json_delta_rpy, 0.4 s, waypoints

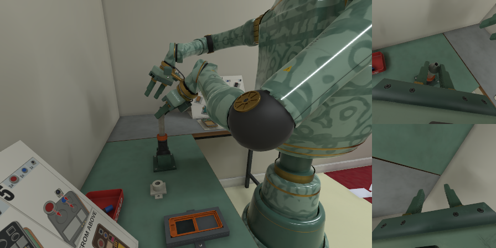R 530 -263 236, 56 -2 -83, 55 76 35, 50. L 472 -67 202, 68 -35 -64, -46 -89 0, 25. Base. Camera 400 539 374, -2 -94 -33, -100 3 -2

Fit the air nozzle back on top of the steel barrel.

{"right": {"position": {"x": 0.1, "y": 0.1, "z": 0.0}}, "left": {"position": {"x": -0.5, "y": 0.4, "z": -6.0}, "rotation": {"roll": -0.1, "pitch": -0.2, "yaw": 0.0}, "grip": 0.00}, "base": {"forward": -0.1, "left": 0.0, "turn_left": 0.0}}
